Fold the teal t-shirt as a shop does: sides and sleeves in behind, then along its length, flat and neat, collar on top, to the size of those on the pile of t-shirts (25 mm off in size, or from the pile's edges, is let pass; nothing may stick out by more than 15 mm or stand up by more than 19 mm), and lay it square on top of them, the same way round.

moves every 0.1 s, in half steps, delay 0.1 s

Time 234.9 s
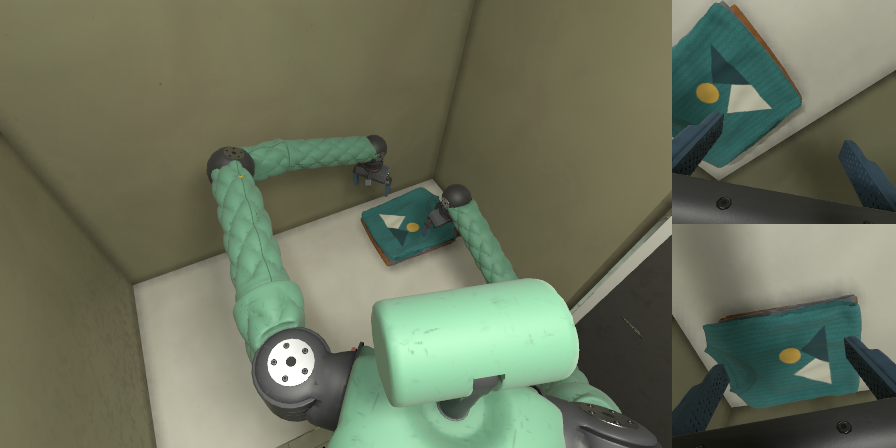C552 R584789468495598521410505457110e637778348 L525776504502599510412497547110e429676428

R504476486502500499500 L479460461498532501500e479490491
R504474486 L479460461498532501500e478486489
R503476485 L479460461497532499500
R503476485 L478462460497532499500
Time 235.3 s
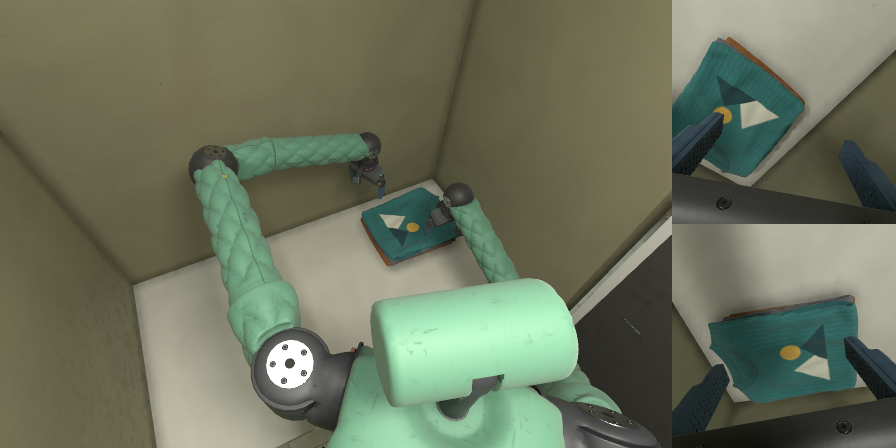C552 R584784466496597522410506457110e638778347 L520768497504600508425498566110e420671424

R504474486502500499500 L479458461497532499500
R503476485 L478462460497534499500
R503478485502500499500 L479462457499536498500
R503478485 L481464460499534498500e476494486
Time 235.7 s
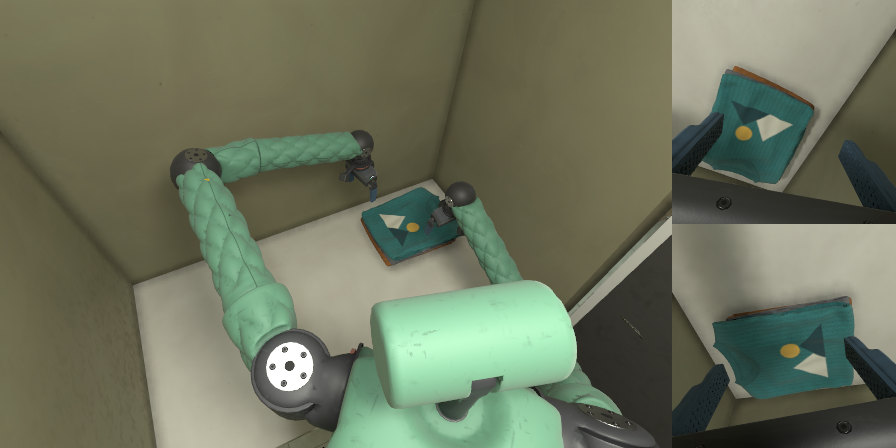C552 R585779463496597523410507457110e639778347 L515760489507600505443500582110e411669419

L487474473500522500500e493492495
hold
hold
hold
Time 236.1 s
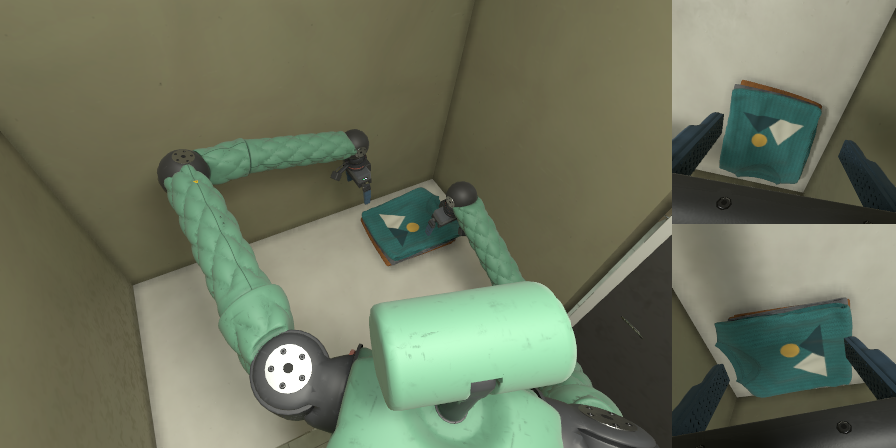C552 R585778461497597524410507457110e640778347 L513757485508600504454500589110e406667416

hold
hold
R499494494
L502496495
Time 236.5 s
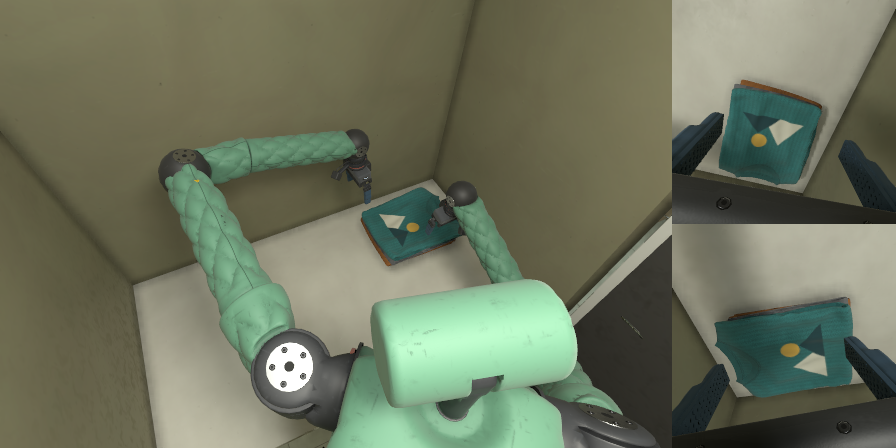C552 R585778462496597523410507457110e640778347 L513757485508600504454500589110e406667416

hold
hold
hold
R518514508497500499460
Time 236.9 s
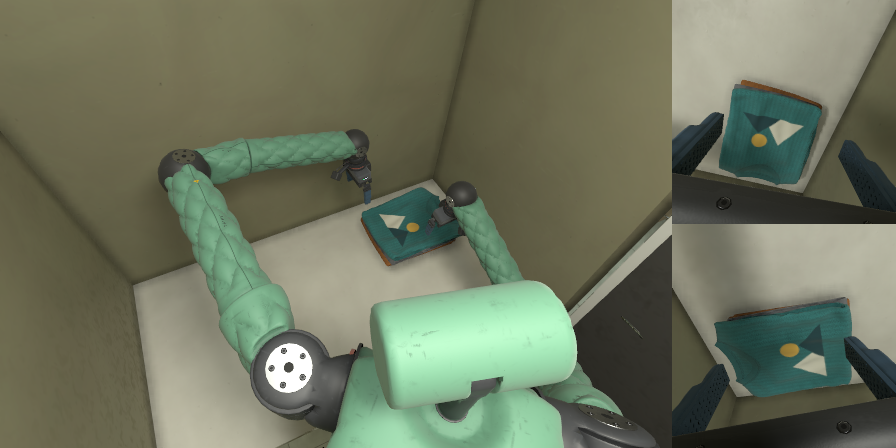C552 R585777461496597523410507457110e640778347 L513757485508600504454500589110e406667416

R536532519495500498460
R543542524495500498460
R543542524496500500473
R539540522494500501500
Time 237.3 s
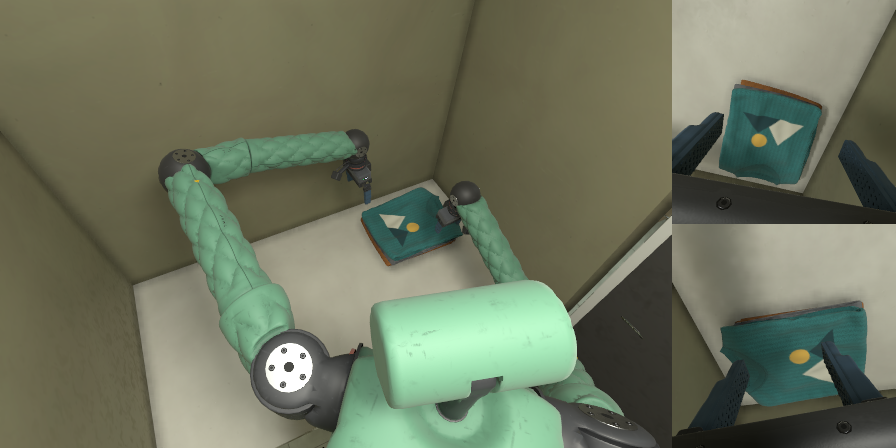C552 R590783465497598520410506457070e641777347 L513757485508600504454500589110e406667416

R537540521493500499500 L500496496
R537540521
R537540521495500498500
R533536518
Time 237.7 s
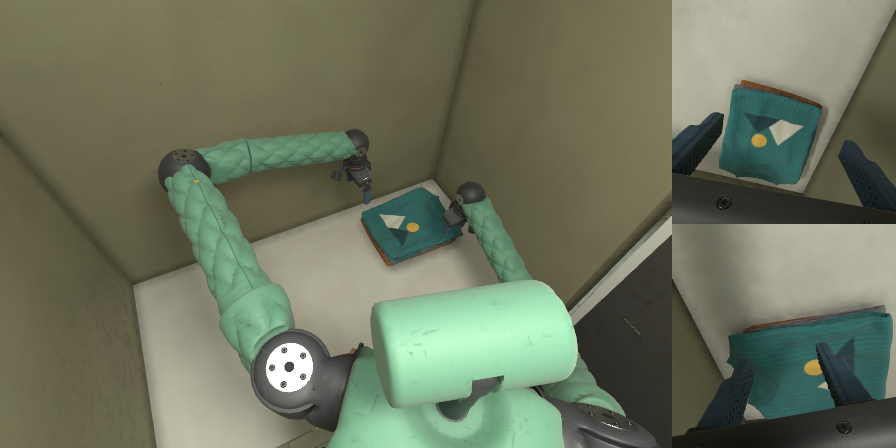C552 R599794471497599516410504457060e643776348 L513757485508600504454500589110e406667416

R530538518496502500500
R527538517496502500500
R526536518495500498500
R523536517
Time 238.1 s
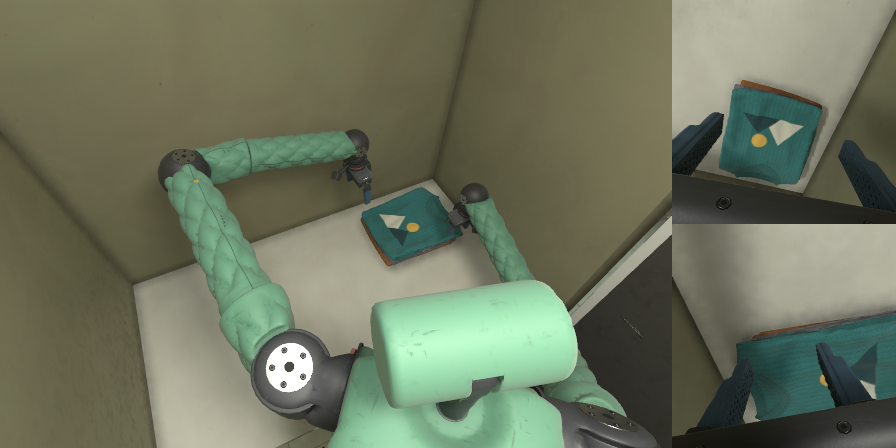C552 R605802475498599511410503457060e643774350 L513757485508600504454500589110e406667416

R522538515497500499500
R518538513496500500500
R517536511495500498500
R516536512
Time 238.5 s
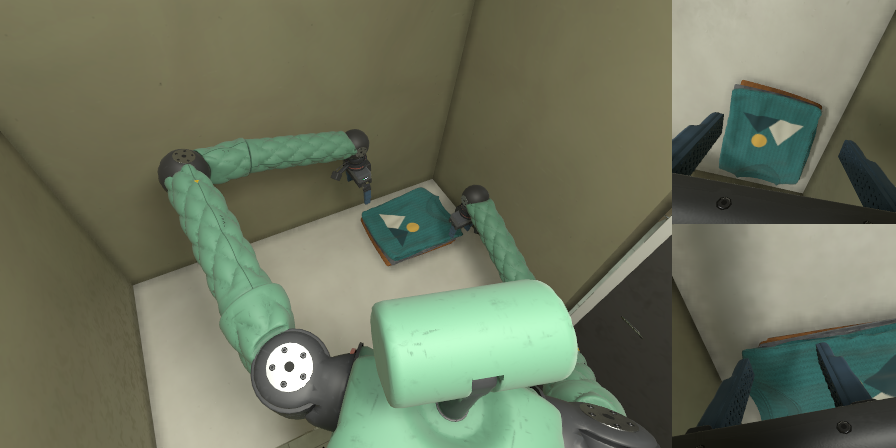C552 R609811479498600508410502457060e642773352 L513757485508600504454500589110e405667416

R514536513497500499500
R511536512496500500500
R511536512495500498500
R513536511
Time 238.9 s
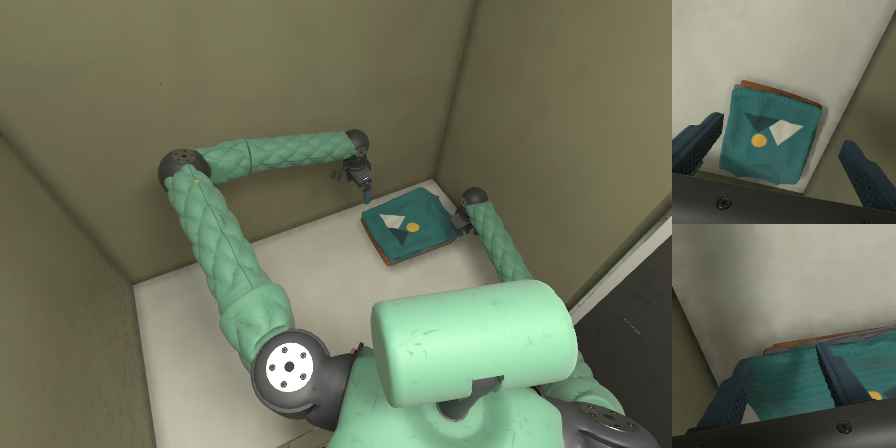C552 R612818482499600505410501457060e640772355 L513757485508600504454500589110e405667416

R510534510497500499500
R508534510497500499500
R507532508497500499500
R506530506497500499500
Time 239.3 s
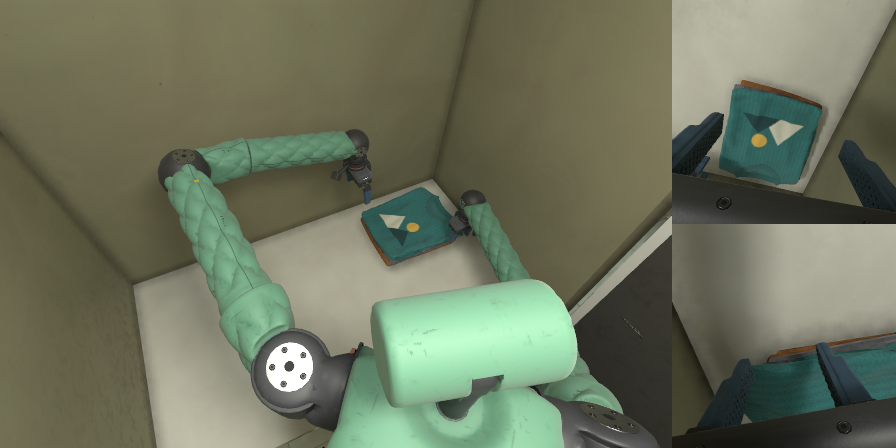C552 R614828485500600501410500457060e637770358 L513757485508600504454500589110e405667416

R505528504
R503528501
R502526499
R499524498
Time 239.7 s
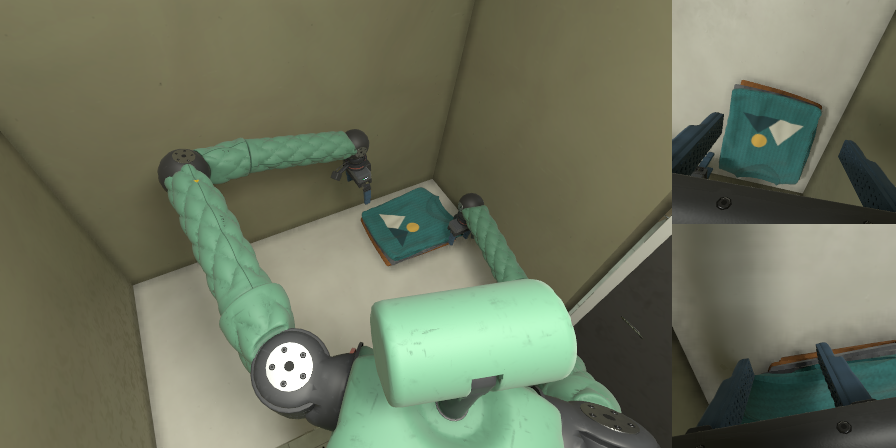C552 R614835486500600500410500457060e635769360 L513757485508600504454500589110e405667416

R499522498
R499522498
R502518499
R501510497
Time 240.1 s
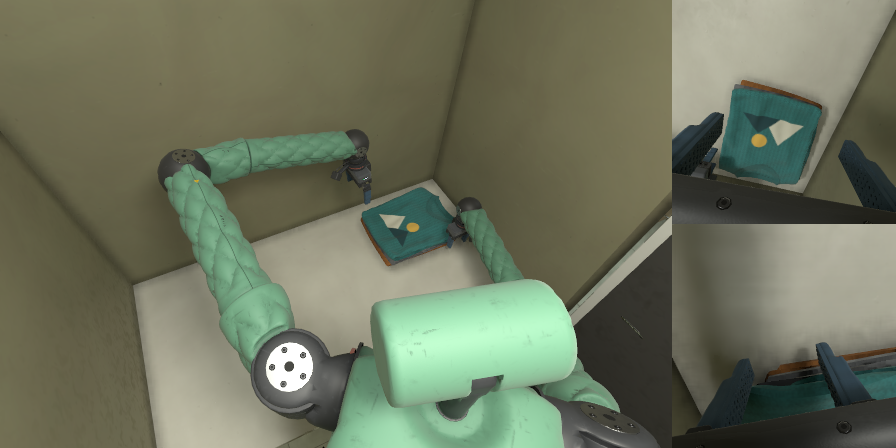C552 R614840486500600500410500457060e633770360 L513757485508600504454500589110e405667416

hold
R501498497
hold
hold
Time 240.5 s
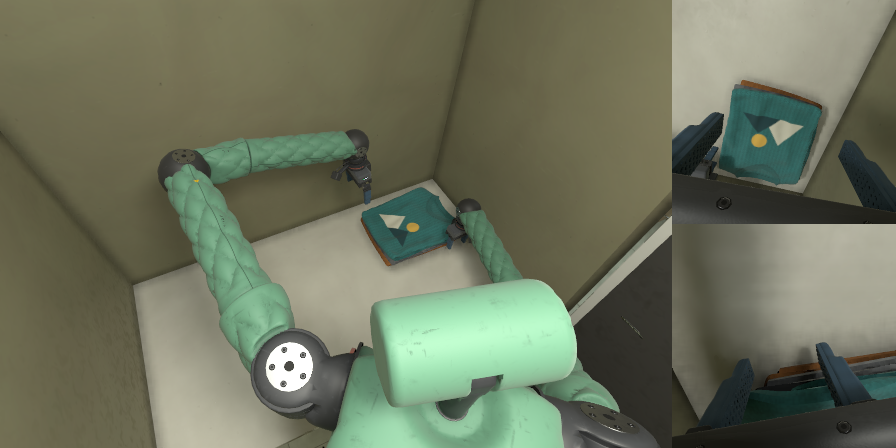C552 R614841486500600500410500457060e632770360 L513757485508600504454500589110e405667416

R499496503
R497496506
R495496507
R495496507
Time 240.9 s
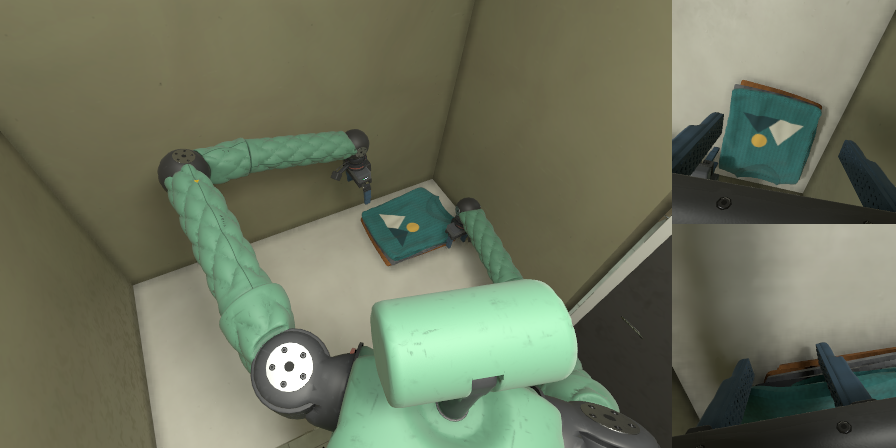C552 R614841488500600500410500457060e631769361 L513757485508600504454500589110e405667416

R497496506
R496494505
R497496504
R497496504
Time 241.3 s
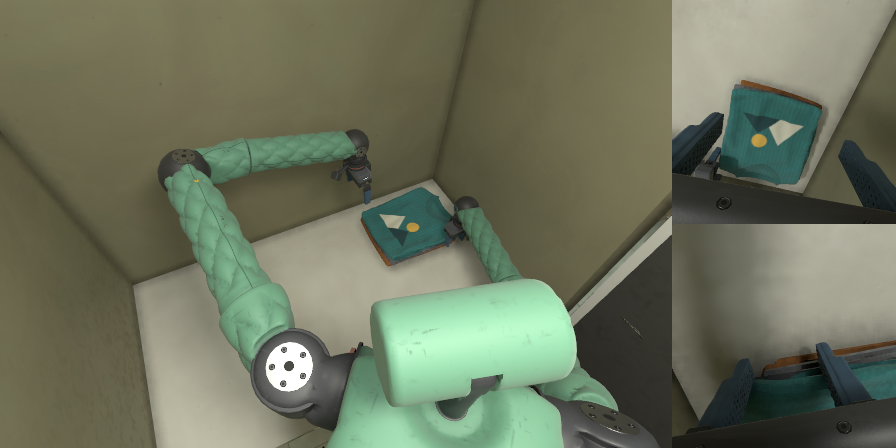C552 R612841489500600500410500457060e630768363 L513757485508600504454500589110e405667416

R499496503
R499496503
R499496503
R498496501
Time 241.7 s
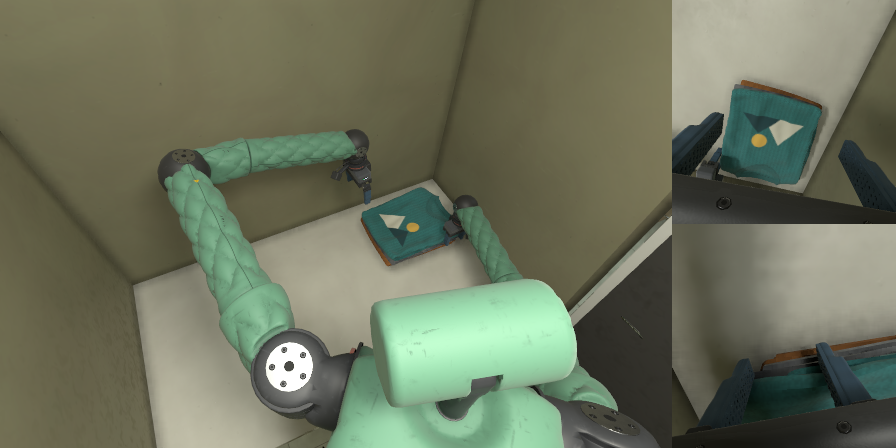C552 R612841491500600500410500457060e629767365 L513757485508600504454500589110e405667416

R498496501
hold
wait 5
R502496495
R504496491
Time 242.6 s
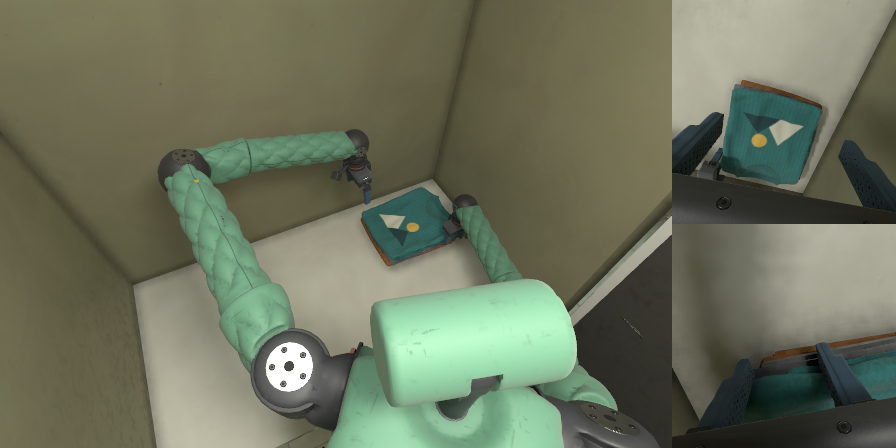C552 R612841491500600500410500457060e628766366 L513757485508600504454500589110e405667416

R506496490
R507496487
R507496487
R507496487
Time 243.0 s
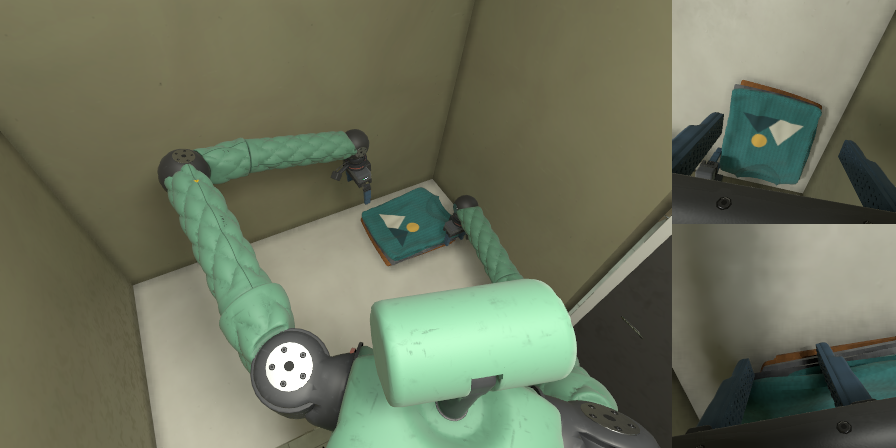C552 R612841490500600500410500457060e629767364 L513757485508600504454500589110e405667416

R507494487
R506490485
R504488482
R504488482
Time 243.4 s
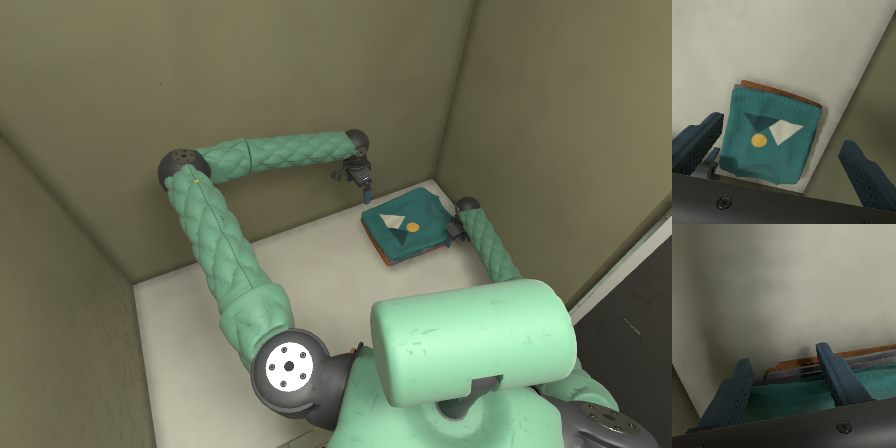C552 R613840488500600500410500457060e631769361 L513757485508600504454500589110e405667416

R504492486
hold
hold
hold
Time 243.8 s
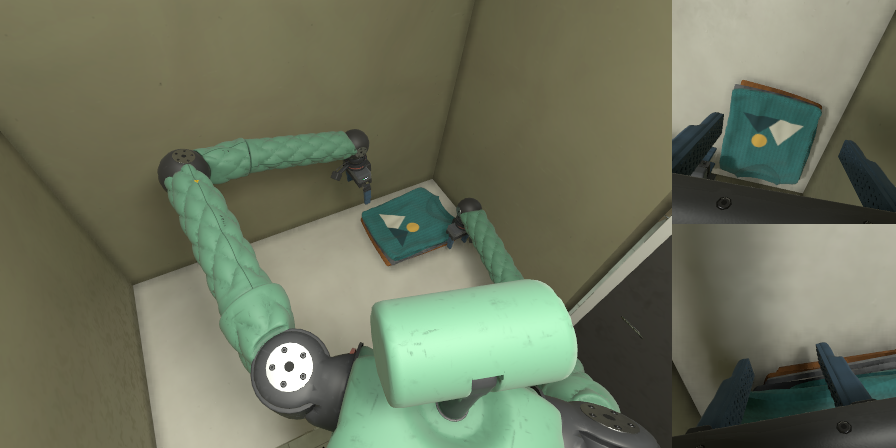C552 R614839485500600500410500457060e633771359 L513757485508600504454500589110e405667416

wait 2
R504496498
hold
R502496499
hold
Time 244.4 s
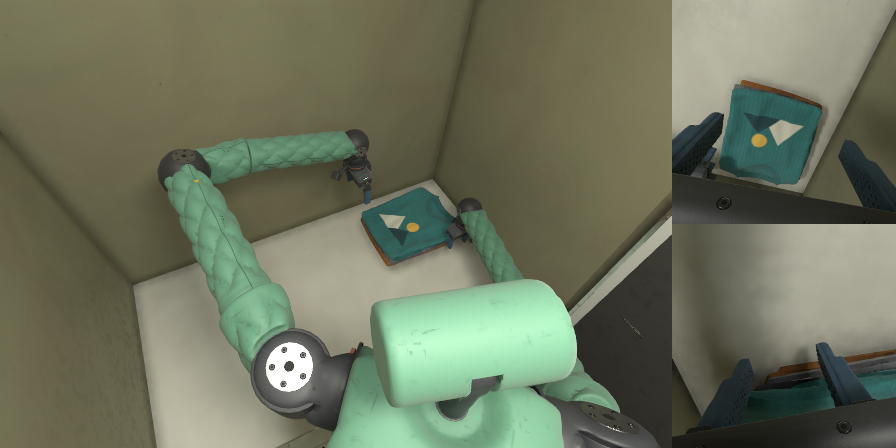C552 R614839485500600500410500457060e633770359 L513757485508600504454500589110e405667416

hold
R502502504500500500470
R504506511
R502506512
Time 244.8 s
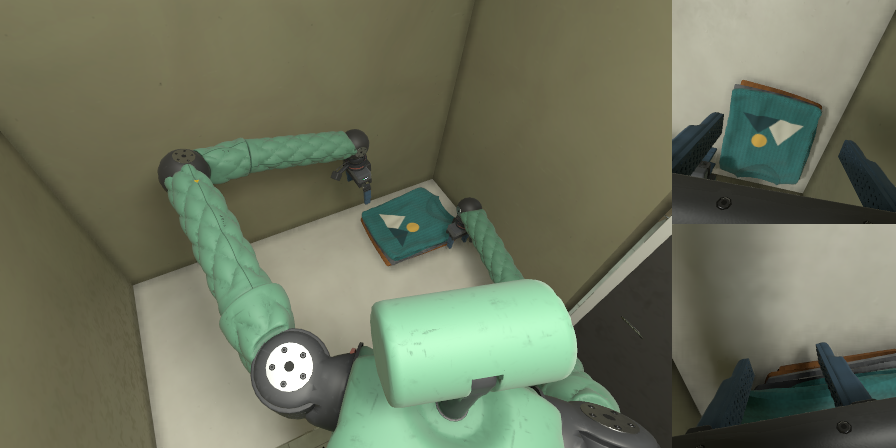C552 R614840486500600500410500457060e633770360 L513757485508600504454500589110e405667416

R500504512
R497502511
R496496509
R497496506
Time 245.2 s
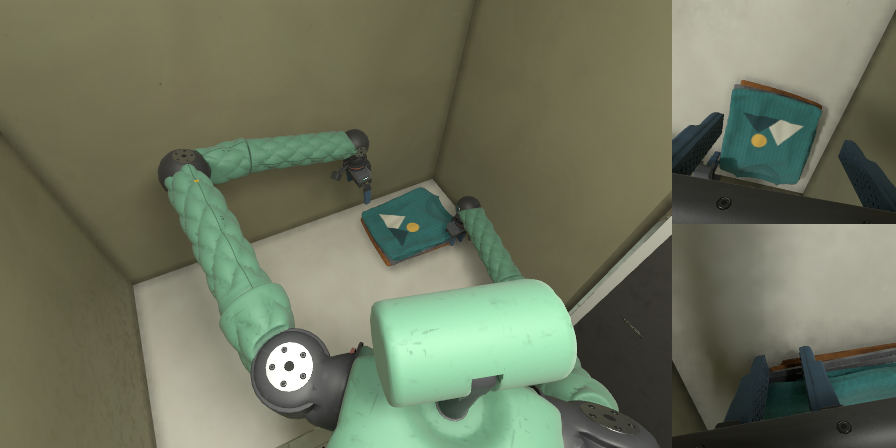C552 R614841489500600500410500457030e630767364 L513757485508600504454500589110e405667416

R497496506
R496496505
R495496503
R493496504
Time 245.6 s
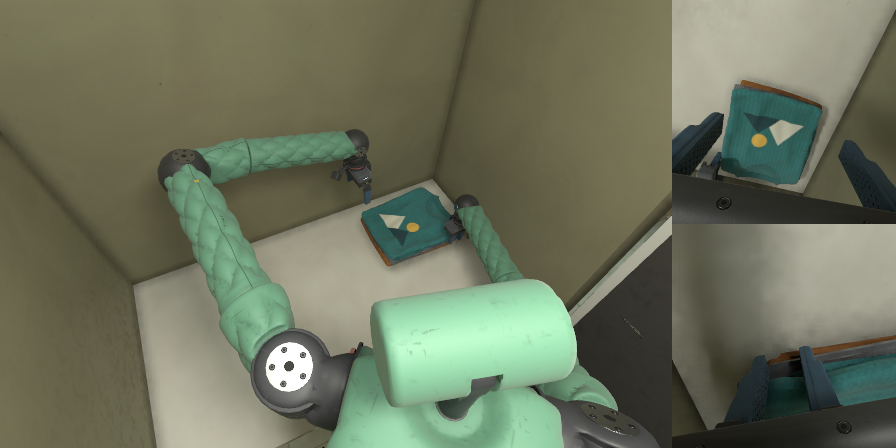C552 R613841491500600500410500457030e628766366 L513757485508600504454500589110e405667416

R490496503
R487496498
R484496491
R482498487
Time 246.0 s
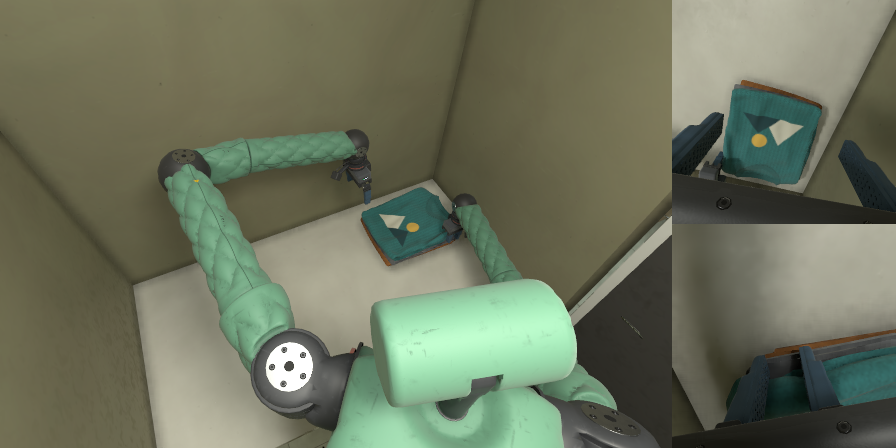C552 R611841492500600500410500457030e627765367 L513757485508600504454500589110e405667416

R482496487
R482496487
R482498487
R482498487
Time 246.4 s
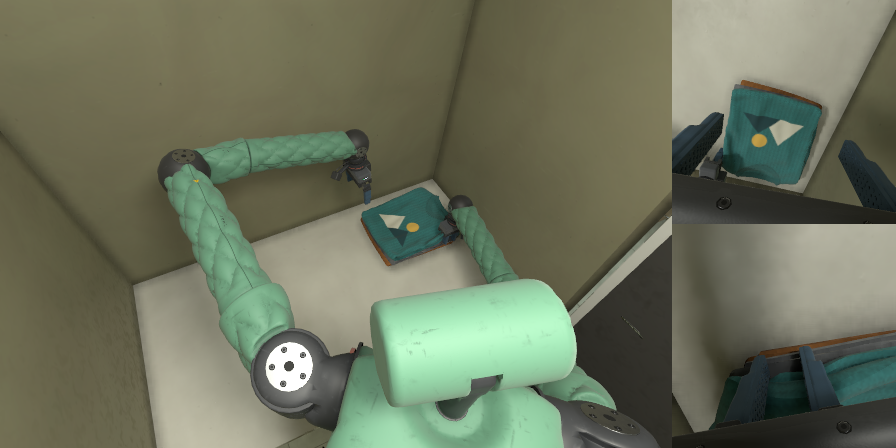C552 R607841490500600500410500457030e626768365 L513757485508600504454500589110e405667416

R482496487e484486516
R480496488
R483496489
R482498487
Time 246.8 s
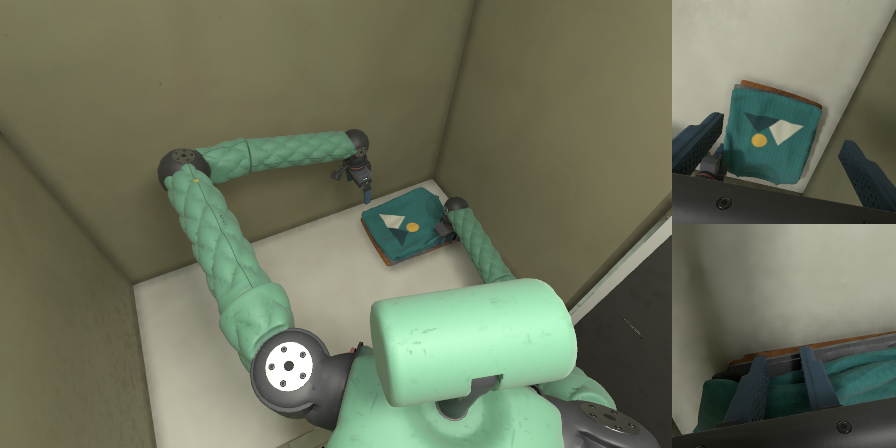C552 R603841488500600500410500457030e626769363 L513757485508600504454500589110e406666416

R482498487
R480498488
R480496488
R482496487
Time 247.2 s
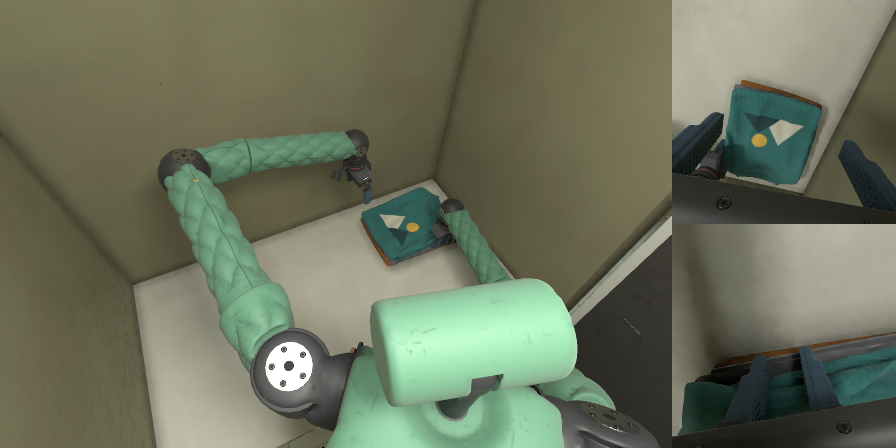C552 R598841486500600500410500457030e625770362 L513757485508600504454500589110e406666416

R482496487
R482498487
R483498489
R491498487
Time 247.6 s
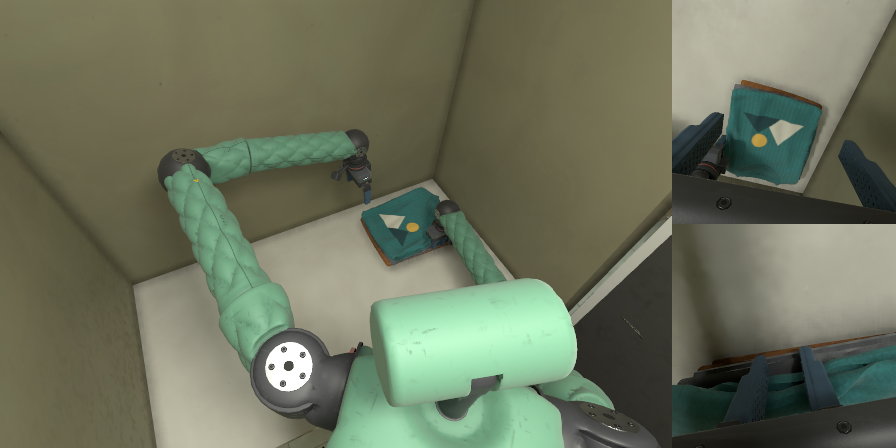C552 R594841485500600500410500457030e624772361 L513757485508600504454500589110e406666416

R495496487
R499496485
R500496484
R502496483
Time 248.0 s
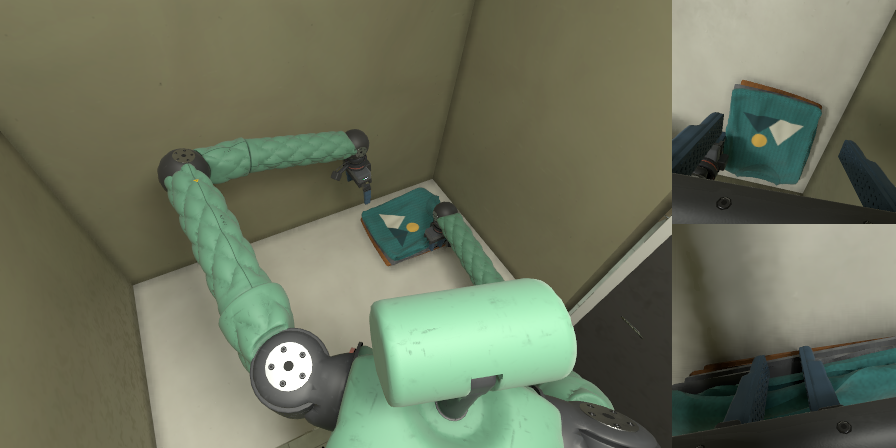C552 R592841482500600500410500457030e624774359 L513757485508600504454500589110e406666416

R499494482
R499492482
R502492478
R504488477
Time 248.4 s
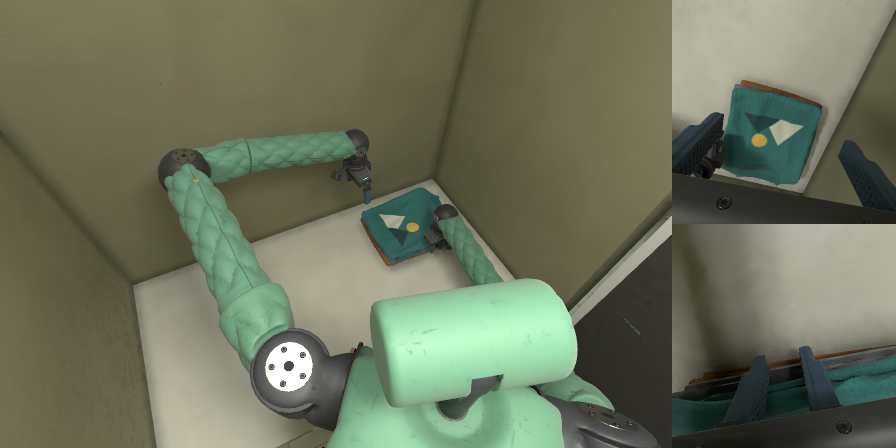C552 R592841479500600500410500457030e626776356 L513757485508600504454500589110e406666416

R504486477
R504488486
hold
hold
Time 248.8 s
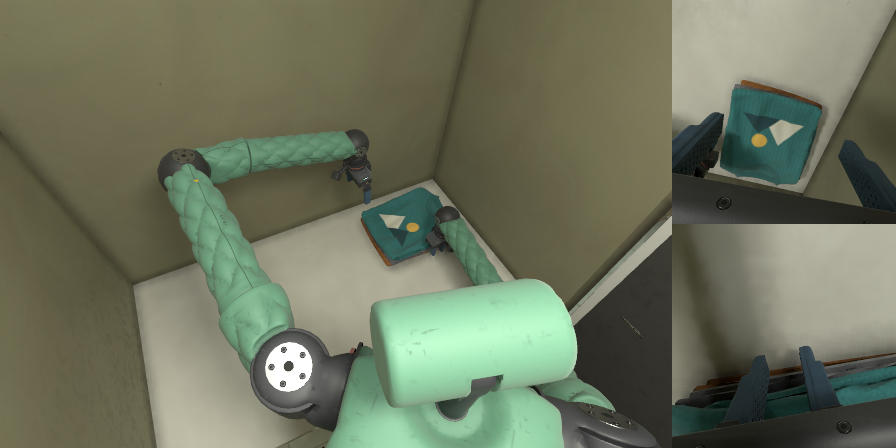C552 R592839475500600501410500457030e628778353 L513757485508600504454500589110e406666416

hold
hold
R500476491503500501540
R499458487505500502540
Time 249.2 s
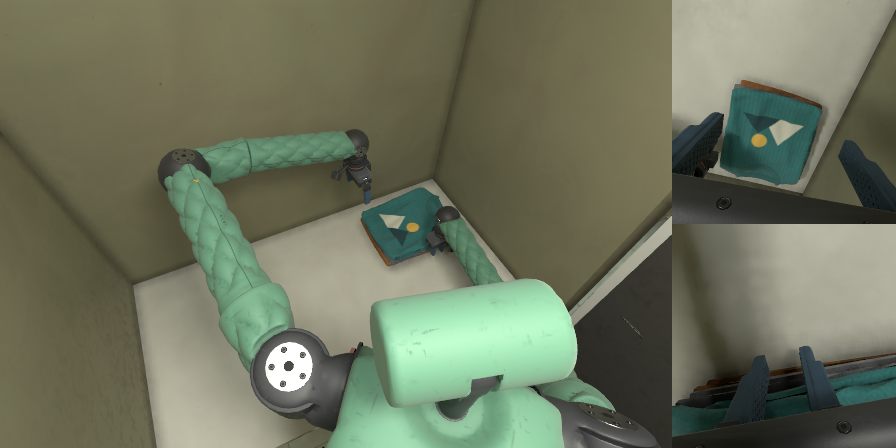C552 R592839475500600500410500457030e628778353 L513757485508600504454500589110e406667416

R501450486508500502540
R499450487506500503540
R499450487506500503540
R498452488505500502532
